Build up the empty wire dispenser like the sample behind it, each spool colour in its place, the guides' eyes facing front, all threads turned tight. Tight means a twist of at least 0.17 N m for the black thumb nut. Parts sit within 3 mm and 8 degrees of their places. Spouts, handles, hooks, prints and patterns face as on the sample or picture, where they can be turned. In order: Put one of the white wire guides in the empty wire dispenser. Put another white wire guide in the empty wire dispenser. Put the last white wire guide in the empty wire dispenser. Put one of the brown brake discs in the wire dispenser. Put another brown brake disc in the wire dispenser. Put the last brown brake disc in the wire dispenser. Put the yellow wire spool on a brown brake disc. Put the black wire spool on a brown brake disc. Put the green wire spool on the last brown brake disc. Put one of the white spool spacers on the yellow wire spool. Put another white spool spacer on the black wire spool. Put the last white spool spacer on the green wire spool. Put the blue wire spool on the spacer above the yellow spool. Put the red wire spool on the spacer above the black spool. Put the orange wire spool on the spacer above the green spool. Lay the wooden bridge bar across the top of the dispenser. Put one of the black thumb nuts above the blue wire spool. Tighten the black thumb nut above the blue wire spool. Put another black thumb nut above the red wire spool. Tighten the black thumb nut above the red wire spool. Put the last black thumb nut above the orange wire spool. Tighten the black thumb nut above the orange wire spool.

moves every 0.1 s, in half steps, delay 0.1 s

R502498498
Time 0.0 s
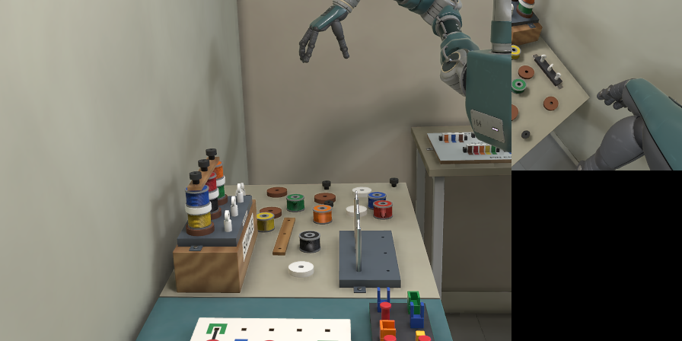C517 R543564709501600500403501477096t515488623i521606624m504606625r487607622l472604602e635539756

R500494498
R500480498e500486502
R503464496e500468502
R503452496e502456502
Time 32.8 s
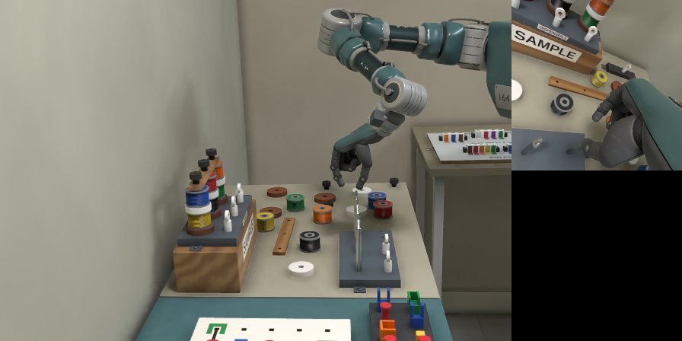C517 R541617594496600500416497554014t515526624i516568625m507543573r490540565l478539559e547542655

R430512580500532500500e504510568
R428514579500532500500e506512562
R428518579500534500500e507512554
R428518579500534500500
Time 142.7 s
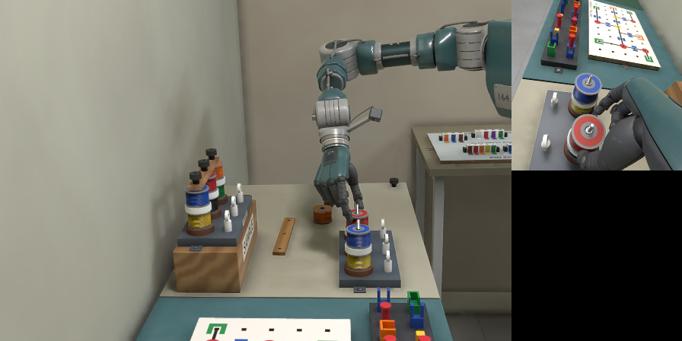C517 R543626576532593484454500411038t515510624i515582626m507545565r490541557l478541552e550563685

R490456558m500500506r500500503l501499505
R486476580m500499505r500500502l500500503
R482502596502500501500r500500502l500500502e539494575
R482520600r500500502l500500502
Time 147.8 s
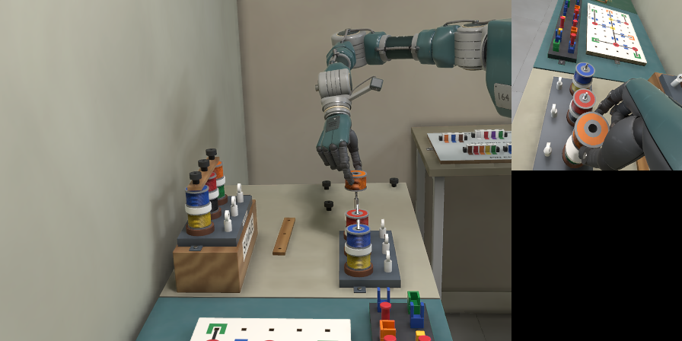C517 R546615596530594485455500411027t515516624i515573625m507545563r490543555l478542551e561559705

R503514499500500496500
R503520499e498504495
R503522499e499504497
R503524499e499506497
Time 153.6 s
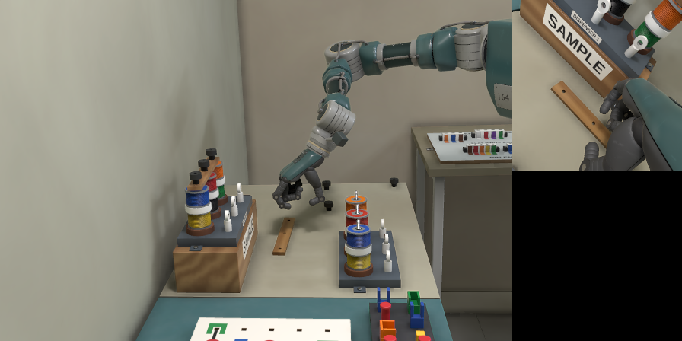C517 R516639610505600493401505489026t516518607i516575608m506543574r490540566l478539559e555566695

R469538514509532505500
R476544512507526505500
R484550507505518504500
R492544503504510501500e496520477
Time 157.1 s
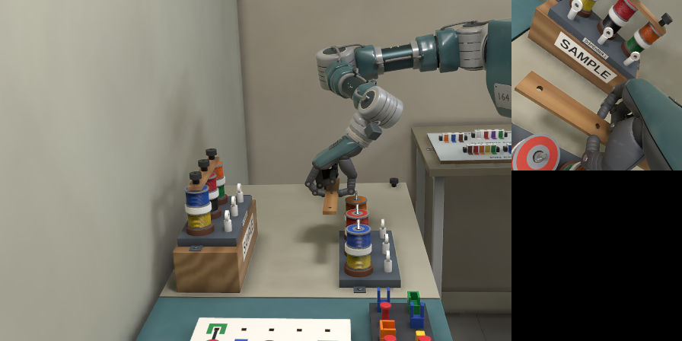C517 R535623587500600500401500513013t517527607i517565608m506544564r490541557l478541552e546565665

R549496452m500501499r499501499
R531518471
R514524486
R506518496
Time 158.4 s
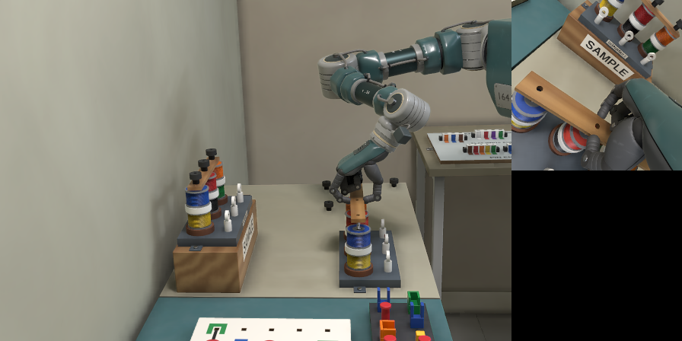C517 R545625576501600499401501511013t517527607i517565608m506545562r490542556l478542551e546568653

R503508499
R503510499e499500502
R503510499e499500502
R503510499e499500502
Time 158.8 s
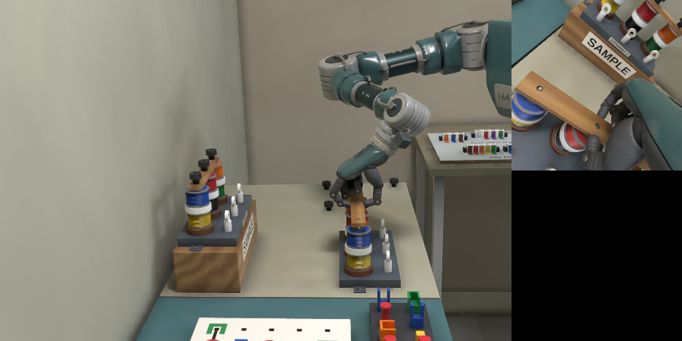C517 R545627576501600499401501511013t517527607i517565608m506545562r490542556l478542551e547569653

R503512499e500508504
R503508499e500508504
R503506499e500506504
Re499500502
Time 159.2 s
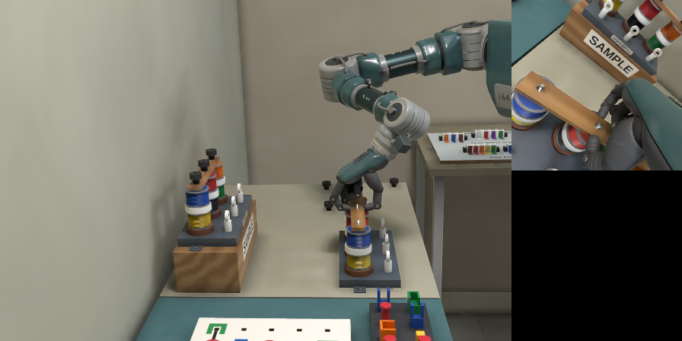C517 R545629576501600499401501511013t517527607i517565608m506545562r490542556l478542551e547570653

R503500499500500500500
hold
hold
Rt500504498i501494498r500501500
R503498499t500501499i500498499
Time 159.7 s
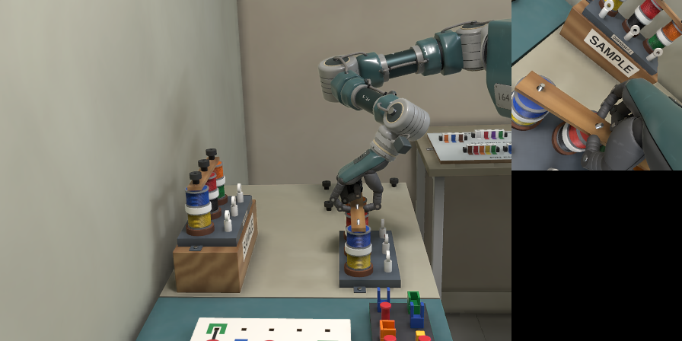C517 R545630576501600499401501511013t517527607i517566608m506545562r490542556l478542551e547570653

Rt500499500i500501500r500499500
Rt500498500r500499500
R503496499t500497500i500502500
R503494499t500497501i500502500
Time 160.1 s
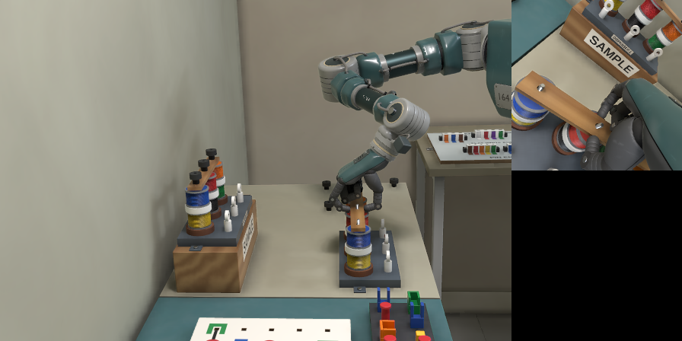C517 R545629576501600499401501511016t517525607i517567608m506545562r490541556l478542551e547570653

R503480499t499495500i499505500m500499502r500500501l500499501
R502466501t499497500m500499506r500500502l500499504
R502456501r500499506l500499503
R504458500m500500506r500499504l501498503
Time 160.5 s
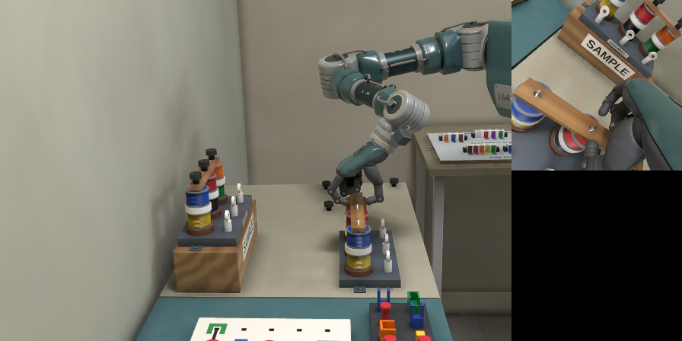C517 R545624576501600499401501511022t517521607i517572608m506544566r490541558l478540554e546568653

R504472500m500500506l501498503
Rr500500502l501499503
R503498499m500500503r500500502
Rr500500502l501500502
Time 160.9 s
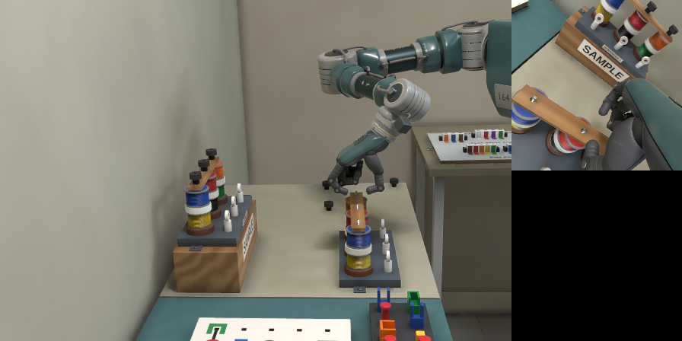C517 R545620576501600499401501511022t517521607i517572608m506544573r490540563l479539557e546565653

Rm500500501r500500502
R503500499t501499504i500504506m500499505
Rt501490513i500514515m499502521r500498513l501498505
Rt501478517i501526516m498523542r499508539l501500526
Rt500471512i503527509m498555545r496539555l497523546
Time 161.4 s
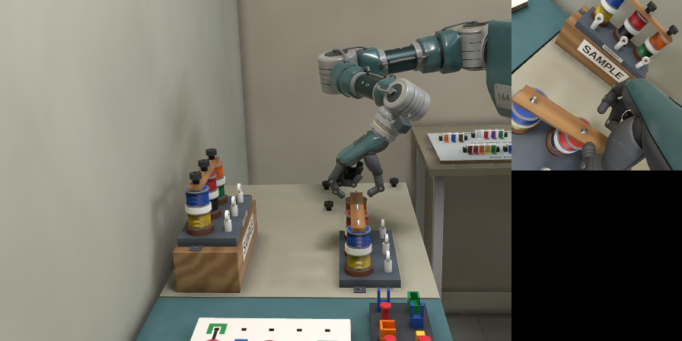C517 R545620576501600499401501511032t518515616i516582620m505543588r490538572l480537562e546565653

Rt500477504i505517502m499553529r498568542l490557541
Rt498488499m500536508l491560519
Ri502502500m500518500l496542497
Rr500509498l501516494
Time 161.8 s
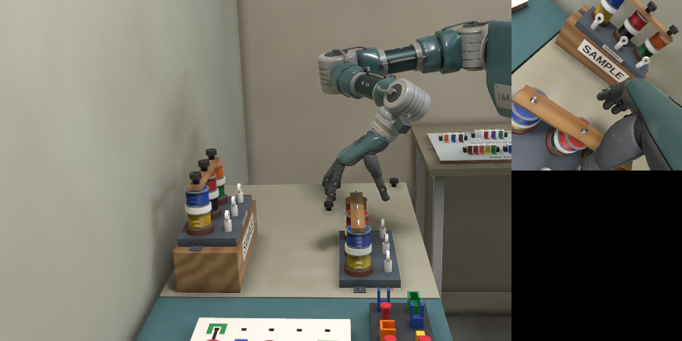C517 R545620576501600499401501511096t517489623i521605625m504599625r488602623l471592608e546566653

Rt499499500r500503499l501506497
R503496499t499502501i500498501m500497500r500499499l501487505
R502484505500498500500t499508501i500493500m500490499r500492500l500491504
R501474513500496500500t499512501i500489500m500489499r500488500l500496502e497476518
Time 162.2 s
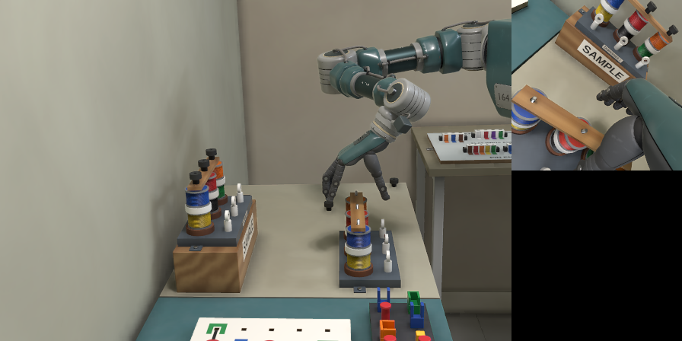C517 R545619576501600499401502510096t515489624i521603625m504604626r488605622l472594607e546565653

R499474536500488500500t500512501i500488500m500489500r500488500l500498501e498476549
R496482559500480500500t500512500i500489500m500487500r500489500l500492501e502484582
R494500581499474502500t500511500i500487500m500488500r500488500l500485502e511494609
R493518594499470502500t500511500i500488500m500488500r500488500l500487501e523502627
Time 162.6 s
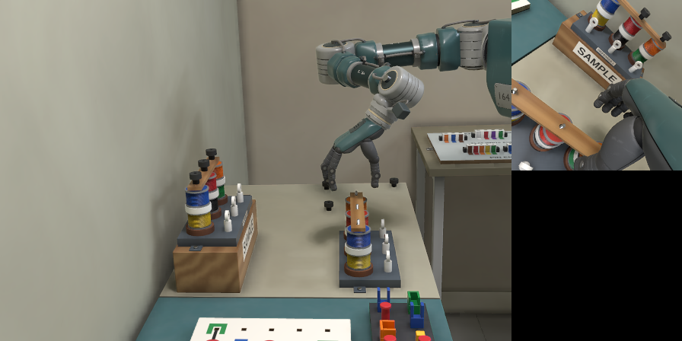C517 R544615586501600499400501500068t515505625i521588625m504588625r488590622l472587609e546561663

R494528598502468501500t500511500i500488500m500488500r500488500l500495500e536504634
R494534598502468501500t500510500i500495500m500495500r500495500l500497500e550502637
R495540597500468500500t500502500i500496500m500495500r500495500
R495544597500470500500t500503500r500497500
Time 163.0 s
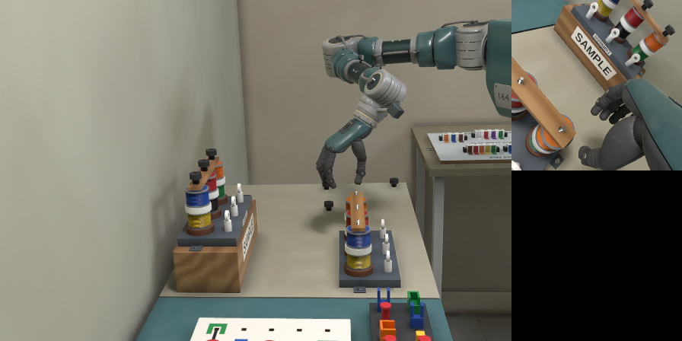C517 R542621607501600500403501476043t515517625i521575625m504576625r488578622l472577609e553562691

R493544596502470501500t500501500i500498500m500499500
R493544596501470503500t500507499i500496500m500499500
R493546596499468502500t500501500i500499500
R493546596500468500500t500501500i500501500
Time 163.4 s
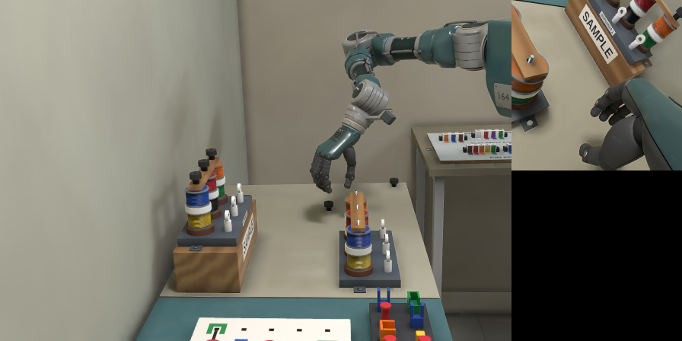C517 R540631628500600500411500455037t515521624i521572625m504574625r488575622l472577609e570562716

R494544592500470500500
R494540586499472502500
R495536573499476502500
R495532556500482500500
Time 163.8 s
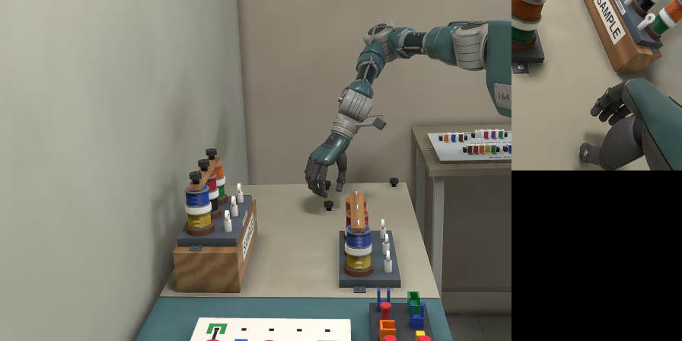C517 R538640647500600500422500437038t515520624i521574625m504574625r488575622l472577609e588559730

R498530532502490501500
R502528511502496501500
R502516501500498500500
hold
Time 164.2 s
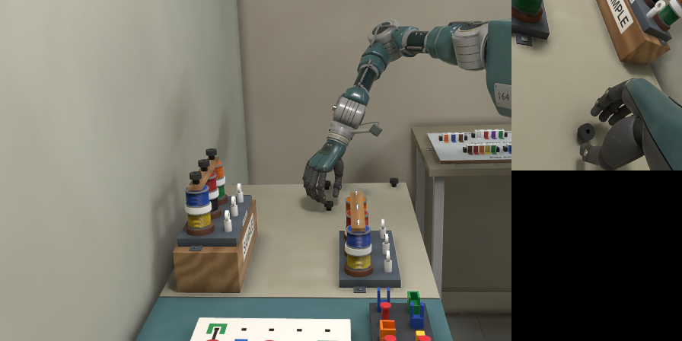C517 R538647653500600500427500432039t515520624i521574625m504574625r488575622l472577609e592558733

hold
hold
R503508497t500505500i500495500m500495500r500495500l501496500
R504518495
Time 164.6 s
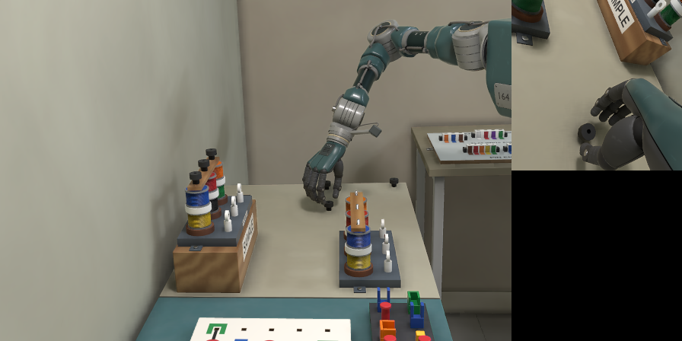C517 R538647653500600500427500432038t515520624i521574625m504574625r488575622l472576609e592558732

R503520497t500505500i500495500m500495500r500495500l500496500
R503514499t500504500i500495500m500495500r500495500l500496500
Rt500504500i500495500m500495500r500495500l500496500
R503502499t500504500i500495500m500495500r500495500l500495500
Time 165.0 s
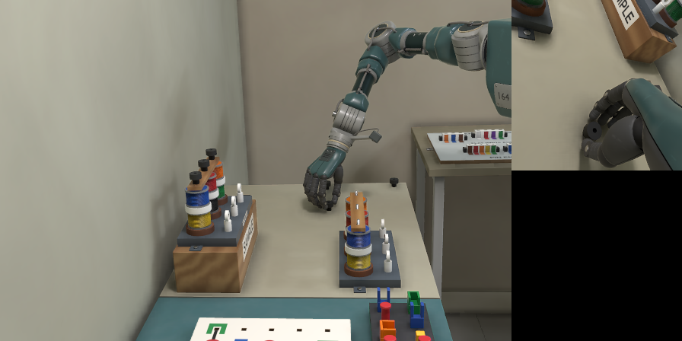C517 R538651653500600500427500432025t515526625i521567625m504567625r488568622l472571609e590559731

Rt500505500i500495500m500495500r500495500l500495500
Rt500505500i500495500m500495500r500495500l500495500
Rt500501500i500499500m499500500r500494500l500493500
Rt500506498i500497499m500500499
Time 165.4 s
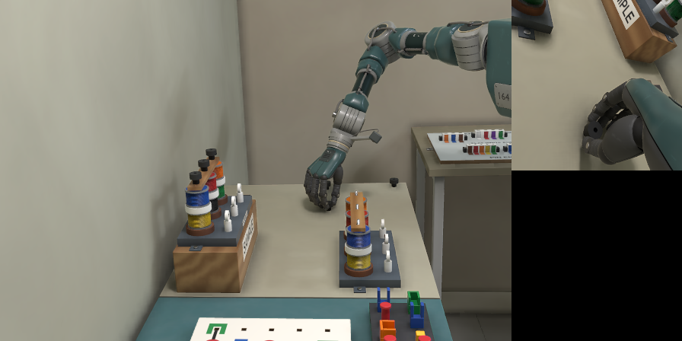C517 R538651653500600500427500432018t515529625i521562626m504562626r488561622l472565609e590559731

R503498499t501511497i500495498m500499499
R504484495t501514496i500493498m501497499
R504466489t501512497m500496499
R503452475t501512496i499492497m500494498r500498500l500498500
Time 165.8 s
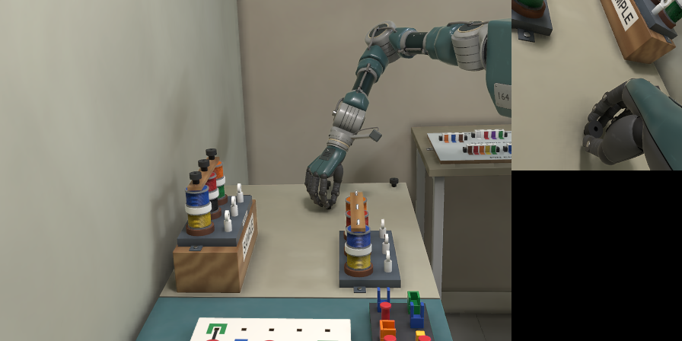C517 R538649652500600500427500432017t515531624i521563626m504564625r488558622l472560609e590559732

R503442458
R506438436
R506438419i500492498
R507442406e438504461
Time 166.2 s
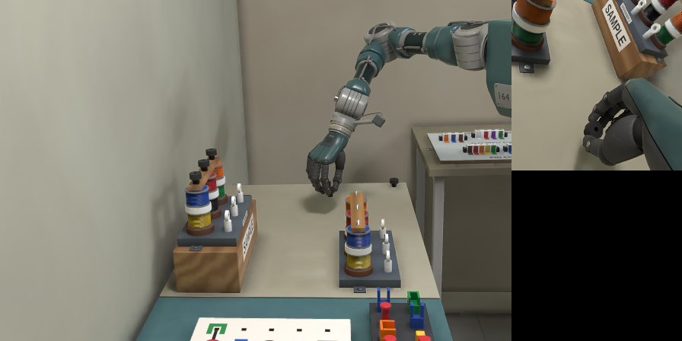C517 R538637642500600500427500432016t515531624i521562625m503563625r488556622l472558609e588559731

R506446402e430500449
R507450400e425496439
R510456399e425500428
R508458396
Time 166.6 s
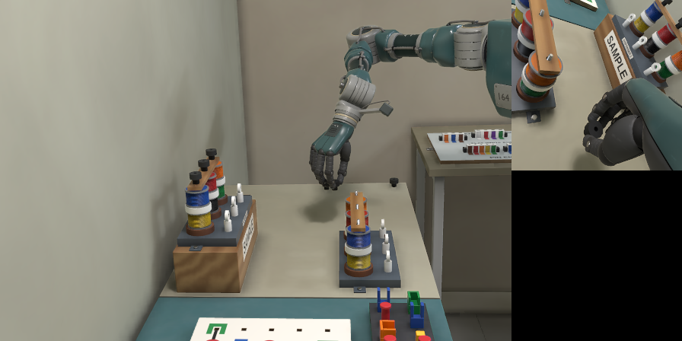C517 R539626622500600500427500432016t515531624i521562625m503563625r488556622l472558609e574559720

R507460395
R507462395499500502500
R509464394
R509466394e448484396
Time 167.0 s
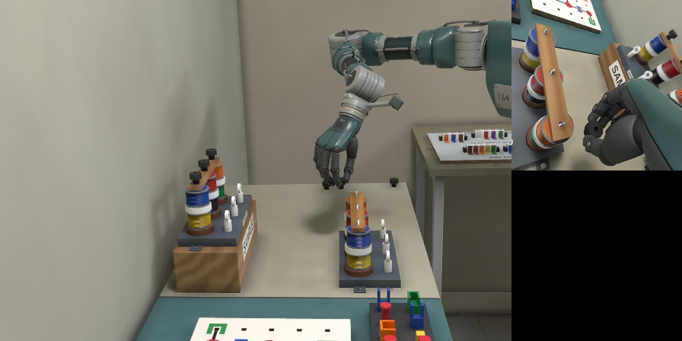C517 R540618599500600500427500432016t515531624i521562625m503563625r488556622l472558609e558559701

R507468393
R507472393
R508476391
R509486394
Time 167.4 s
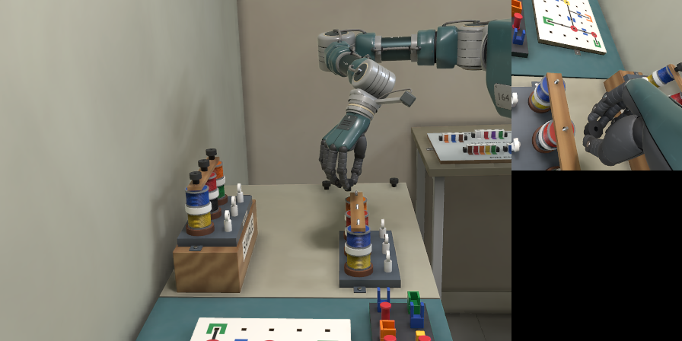C517 R541612577500600500427500432016t515531624i521562625m503563625r488556622l472558609e548556679

R509496400e487498401
R506512419e495500419
R504524439e501512438
R505530465t500512497m501495498
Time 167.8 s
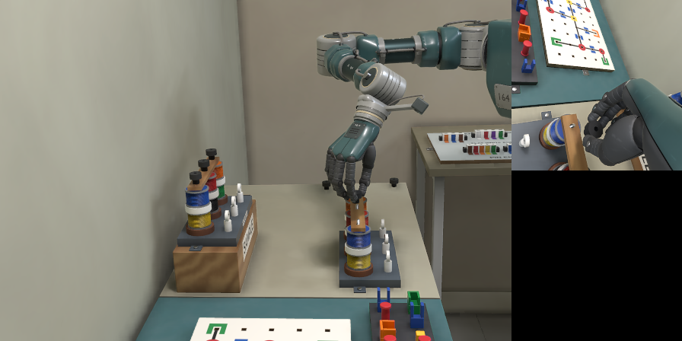C517 R542612557500600501427500432016t515531624i521562625m503563625r488556622l472558609e545556657

R504528484
R502516494
hold
hold
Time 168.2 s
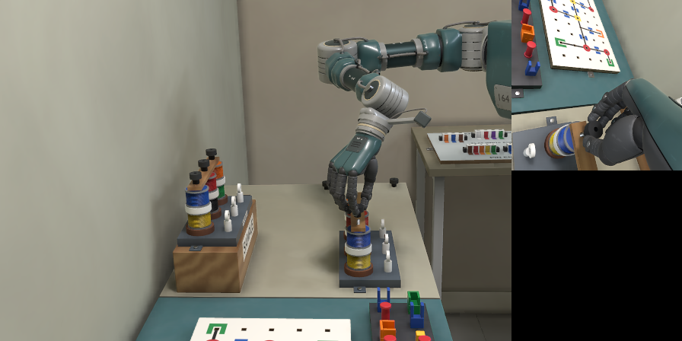C517 R542617554500600500427500432016t515531624i521562625m504563625r488556622l472558609e546559653

hold
R504504501499500502500
R506510502497500503500
R504510501
R504510500
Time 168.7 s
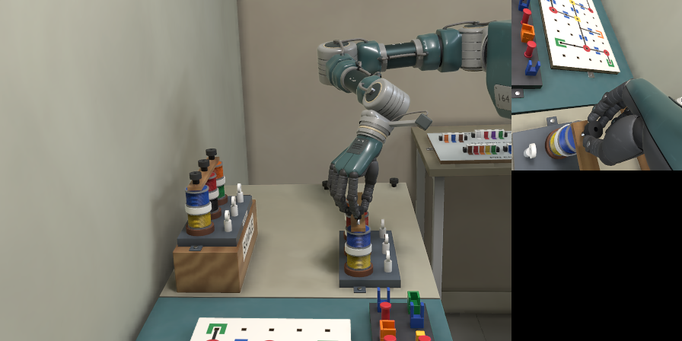C517 R543618554499600499427498432016t515531624i521562625m504563625r488556622l472558609e546560653

R503510499
R503512499
R503508499
hold
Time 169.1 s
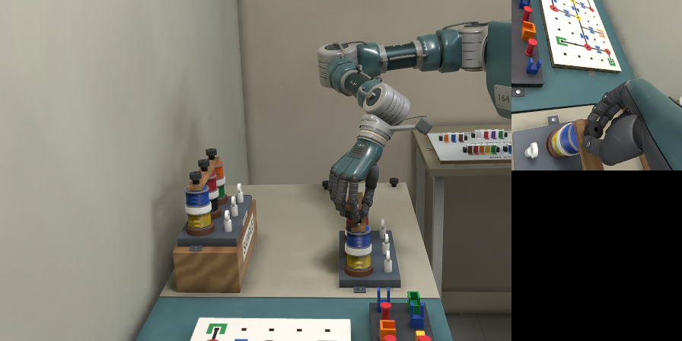C517 R542620554498600498427498432016t515530624i521562625m504562625r488556622l472558609e546562653

hold
R503500499
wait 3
Rt501508498i499496499m500497499
Rt500501500i500499500m500499500
Rt500499500i500501500m500501500r500501500l500501500
Rt500499500i500501500m500502500r500502500l500502500
Rt500498500i500502500m500502500r500503500l500503500
Rt500498500i500503500m500503500r500503500l500503500
Rt500493500i500508500m500507500r500508500l500510500
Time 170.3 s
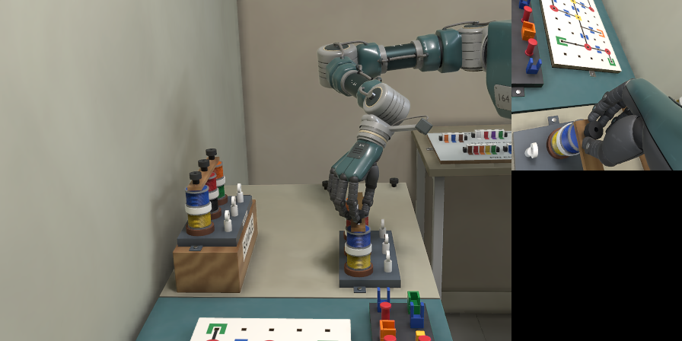C517 R542620554498600498427498432021t515528625i521563626m504564625r488558622l472560609e546562653

Ri500508500m500507500r500514500l501511500
R503498499r500512500
Rl500507500
hold
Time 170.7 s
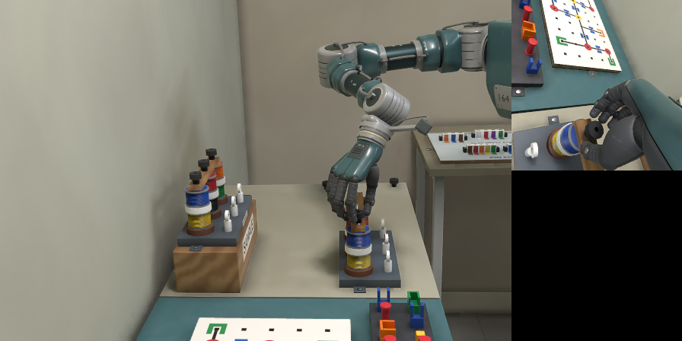C517 R542620554498600498427498432035t515522625i521572626m504571625r488570622l473571610e546562653

hold
R508500495
R524500482503500499500
R539500472503500497500
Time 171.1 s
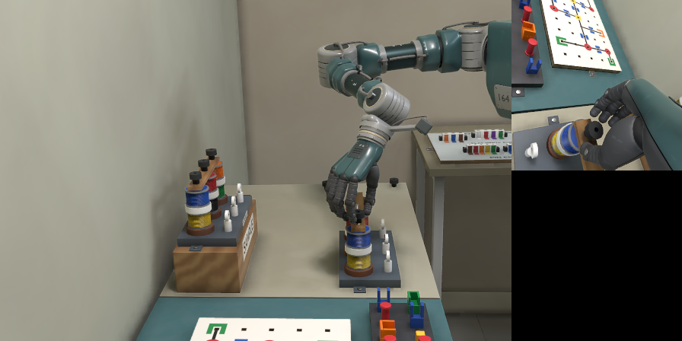C517 R543620554498600498427498432036t515521624i521572626m504572625r488573622l472575610e546562653

R548500476
R536500495
R499500525
R464500548e495494556
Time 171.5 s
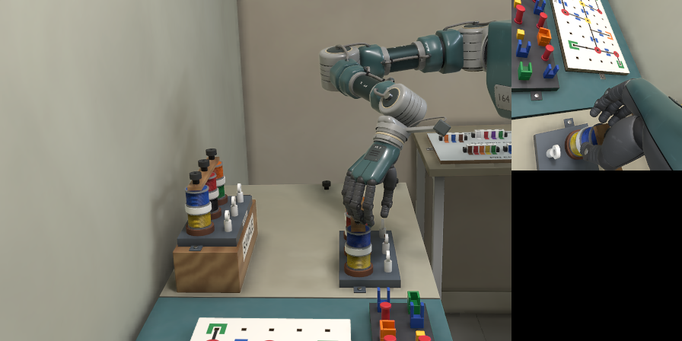C517 R551621550500600500427500431036t515521624i521572626m504572625r488573622l472575610e546563647

R446500562e496492569
R444500549r499496499e499492553
R450500506r500499500
R474500462i499496499
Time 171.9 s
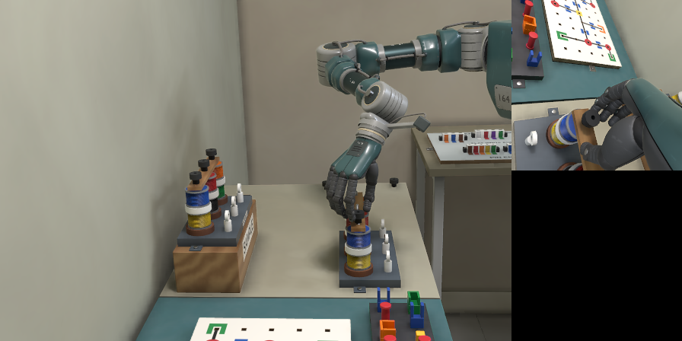C517 R541621559500600500427500431038t515521624i522576626m504573625r488573622l472575610e546561658

R516500436
R555500442
R579498468i500501500e504498457
R566500502t503504500e501496486
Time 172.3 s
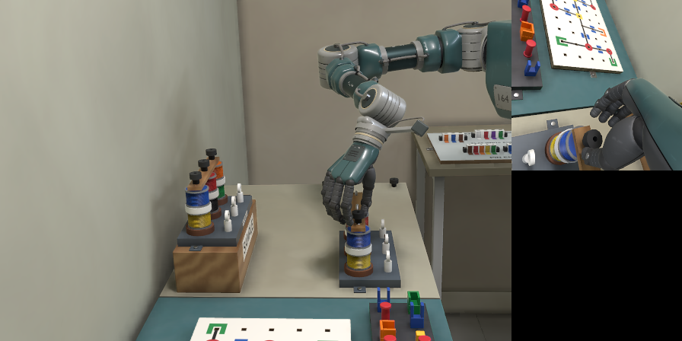C517 R543621550500600500427500432039t512518625i521572625m504572625r488573622l472575610e546562649

R515500534t501501500
R466500553
R446500562
R445500547r499496499
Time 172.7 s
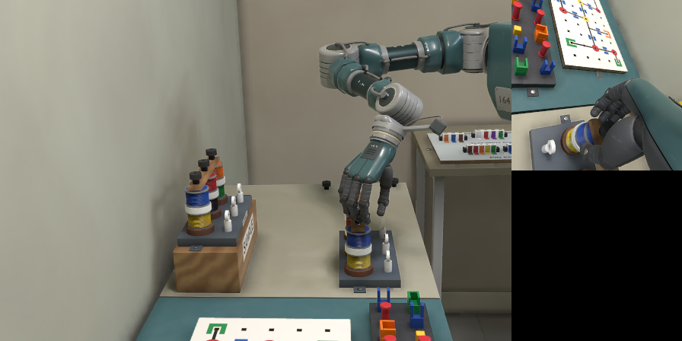C517 R548621554500600499428499431037t515521625i521572625m505575626r488576622l472575610e546562652

R451500504r500499500
R474500462i500496500
R516500437i500499500r500501500e502500439
R554500444e504498439
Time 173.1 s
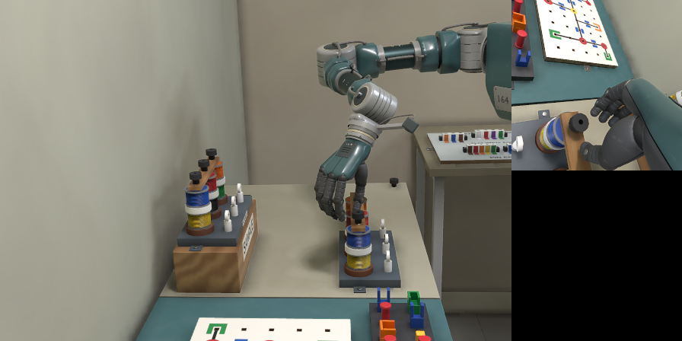C517 R538621556500600500427500432036t515521625i521573625m504572625r488572622l472575610e546562655

R581498469e504498457
R568500501t503504500
R514498531
R465498551t500501500
